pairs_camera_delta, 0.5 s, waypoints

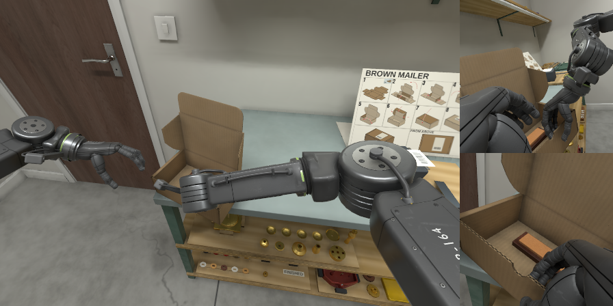R -111 133 591, -38 67 64, 29 -57 77, 21, tips 13 26 103, 18 57 105, 4 61 105, -10 61 102, -23 63 92. L -247 54 509, 52 81 29, -81 57 -13, 61, tips 12 -3 105, 18 -76 105, 3 -76 105, -10 -77 102, -23 -78 91. Base. Head 7 42. Camera 554, 0 -74 -67

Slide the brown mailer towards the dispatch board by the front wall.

R: position x=+0 y=+10 z=+10 grip=+4 thumb thumb_x=-1 thumb_y=-4 thumb_z=+1 index index_x=+0 index_y=+0 index_z=+0 middle middle_x=+0 middle_y=-3 middle_z=+0 ring ring_x=+0 ring_y=-3 ring_z=+0 little little_x=+0 little_y=-2 little_z=+0 | L: position x=+0 y=+0 z=+0 rotation rx=+0.1 ry=-0.2 rz=+0.2 grip=+1 thumb thumb_x=+0 thumb_y=+0 thumb_z=+0 index index_x=+0 index_y=+0 index_z=+0 middle middle_x=+0 middle_y=+0 middle_z=+0 ring ring_x=+0 ring_y=+0 ring_z=+0 little little_x=+0 little_y=+0 little_z=+0 | base forward=+0 left=+0 turn_left=+0.0
